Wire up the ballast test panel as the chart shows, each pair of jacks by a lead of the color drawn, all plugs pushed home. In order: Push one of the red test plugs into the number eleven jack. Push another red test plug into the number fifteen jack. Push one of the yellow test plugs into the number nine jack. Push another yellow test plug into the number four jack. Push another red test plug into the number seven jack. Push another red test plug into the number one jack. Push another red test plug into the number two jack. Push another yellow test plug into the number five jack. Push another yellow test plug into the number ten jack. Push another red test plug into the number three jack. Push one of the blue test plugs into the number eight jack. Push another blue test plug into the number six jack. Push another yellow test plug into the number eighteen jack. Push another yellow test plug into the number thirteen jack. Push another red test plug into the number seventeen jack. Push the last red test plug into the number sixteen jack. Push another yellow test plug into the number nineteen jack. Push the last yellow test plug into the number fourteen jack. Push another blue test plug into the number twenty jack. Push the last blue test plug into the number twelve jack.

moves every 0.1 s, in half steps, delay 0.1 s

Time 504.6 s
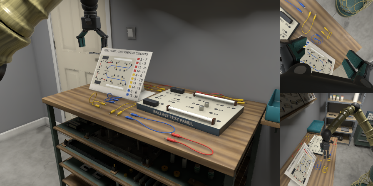C519 R440531526500600500403500524112e483438419

hold
B500500497
B501500491
B502500481
R500500500 B502500471
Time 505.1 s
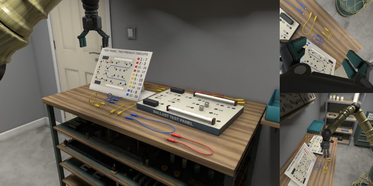C519 R443531524500600500403500526112e484438417

R502500497 B503500462
B504500454
R501498498 B505500446
B505500439
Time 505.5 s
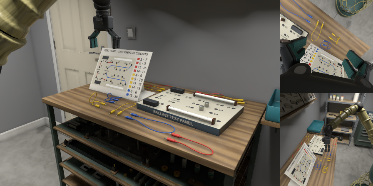C519 R460531510500600500407500538112e487438402

B506500433
B507500428
R501500498 B507500424
B507500421
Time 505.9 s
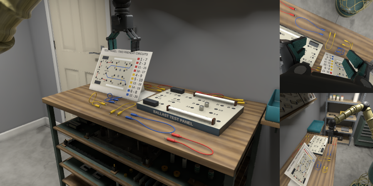C519 R485531484500600500417500556112e489438373

B507499419
B507499419
B507499421
B506499423
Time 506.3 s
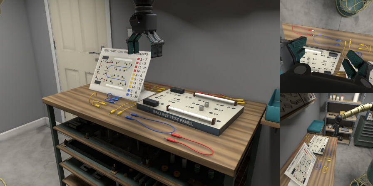C519 R506531446499600500433499575112e483439337

B506499425
B506499429
R498498502 B506499435
B505500442
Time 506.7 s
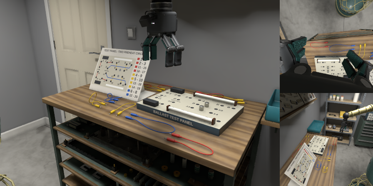C519 R517531408499600500452499588112e470439307

B505500448
R499500503 B504500456
R500500504 B503500464
B502500474
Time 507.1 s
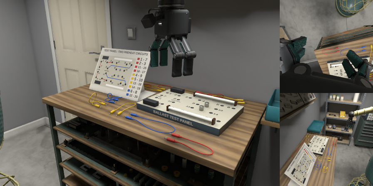C519 R520531383500600500465499594112e457439288

B501500483
R498498505
B505500506
B513500520
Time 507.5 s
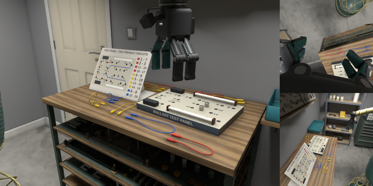C519 R519530376500600500469499595112e452438282

R506504504 B522500535
R507506505 B530501549
R503502507 B537502561
B542502567
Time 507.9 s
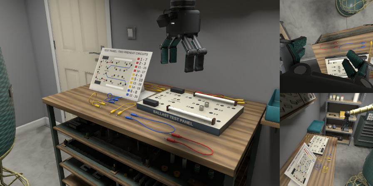C519 R529531396500600501460499592112e471438297

B545503570
R499500502 B544503571
B542503567
B539502560
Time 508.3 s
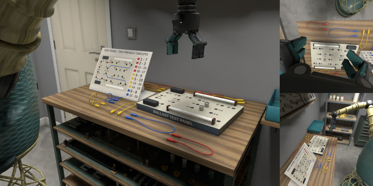C519 R541531450499600500440500580112e504438334

B533502550
B525501538
R498498496 B515501522
R496496492
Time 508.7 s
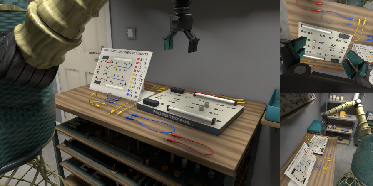C519 R543531480499600499430500571112e524438366

R496494492
hold
hold
hold
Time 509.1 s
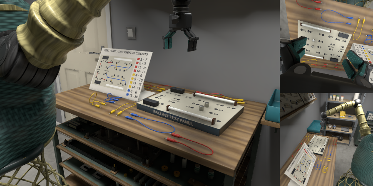C519 R543530482500600500429500570112e526438369

hold
R498498498
hold
hold
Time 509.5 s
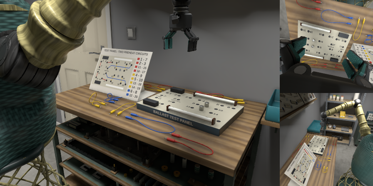C519 R543530482500600500429500570112e526438368

hold
E504500
E524503
E555506
E587510
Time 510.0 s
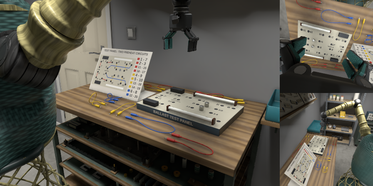C519 R543531482500600500429500570112e526438368

E604512
E601512
E577509
hold
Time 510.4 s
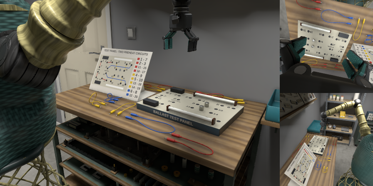C519 R543531482500600500429500570112e526438368

hold
hold
hold
hold
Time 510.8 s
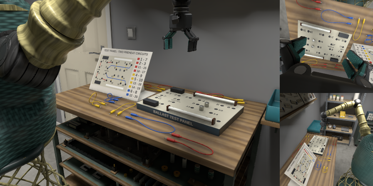C519 R543531482500600500429500570112e526438368

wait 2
R508508517502492497460
R518518538506482494460
R530534563510468492460
R541544580514456490473e537538549
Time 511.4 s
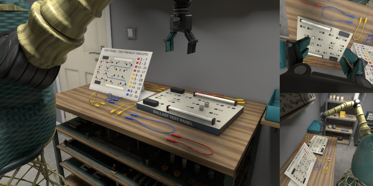C519 R545532486501600502424500565086e527439371

R547548588517450489500e544552546
R548550591521448490500e546560542
R546550590524446492500e546566535
R547550588523446494500e547574534
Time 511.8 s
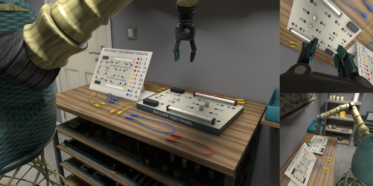C519 R555543505505599515406500535060e536449383

R550552588524446497500e549586535
R552552589526446498500e548594536
R553552587526446500500e546602540
R552552585524446504500e540606548
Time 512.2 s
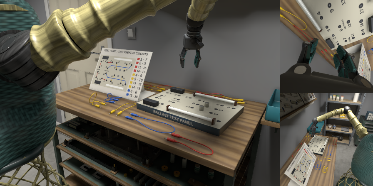C519 R565554524498595531400499494060e546467392

R552552585523446505500e526592565
R550550583523448508500e513574585
R550548581521450509500e502568599
R549546575521452509500e495572614
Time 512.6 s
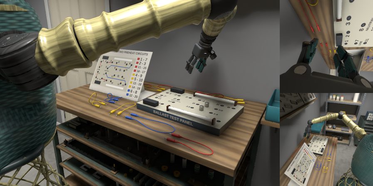C519 R576565542478588541411498455060e552486407

R539552561518458509500e490580606
R527558542513464509500
R515552522510474507500
R503540507507484504500
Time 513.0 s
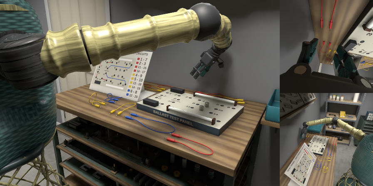C519 R585577555458581540430499429060e550504430

R498520499
R498508499
hold
hold
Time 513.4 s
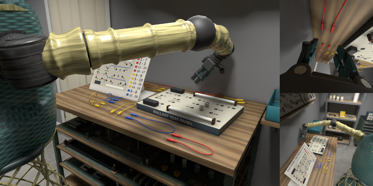C519 R586582556453579540435500424060e549510434

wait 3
R497498501
hold
hold
R498512499500498500466
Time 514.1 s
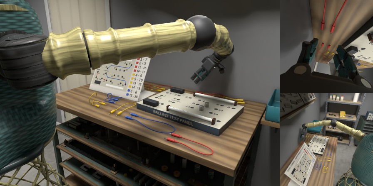C519 R586582556453579540435500424060e549510434

R498530496500496500500
R496548495500496500500
R497556493502496501500
R496554495502496501500
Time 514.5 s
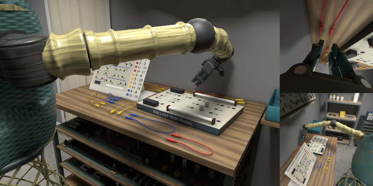C519 R585588555452579539437500422026e549513435

R497546498500496500500
R496538499
R498528499
R501518498
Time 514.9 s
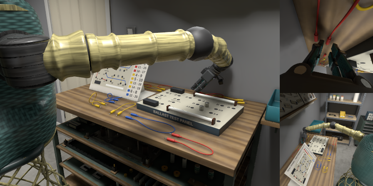C519 R585599554451578538439500421026e549519437

R500512500
R499506502
hold
hold
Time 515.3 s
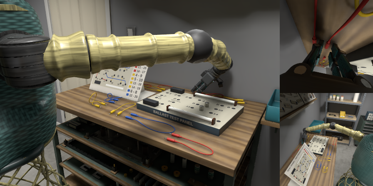C519 R585602554451578538439500421026e549521437

hold
hold
R500504500
R500506500
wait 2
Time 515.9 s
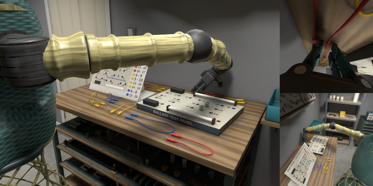C519 R585602554451578538439500421026e549521437

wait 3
R500502500
R500498500501500498490
R500496500501500498490
R500496500500500500477
hold
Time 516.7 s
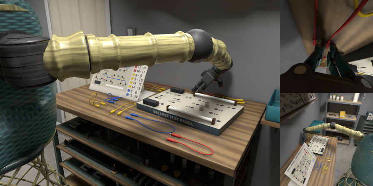C519 R585602554451579538439500421013e549521437

hold
hold
R498498499
R498484499
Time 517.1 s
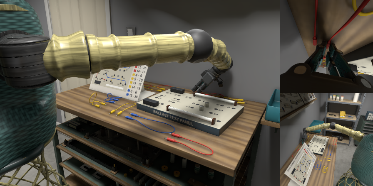C519 R585602554451578538439500421011e549521437

R498466499498500499500
R492440495494496491500e503454488
R482422488488490482500
R472406481481482471500
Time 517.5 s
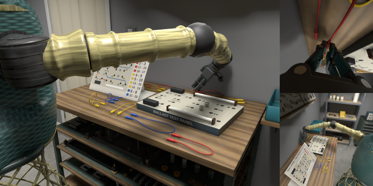C519 R584595553453580536440500420011e549516435

R463404476475478462500
R458406473473476458500
R457408467472474455500e463370495
R454416458476474453500e461372486
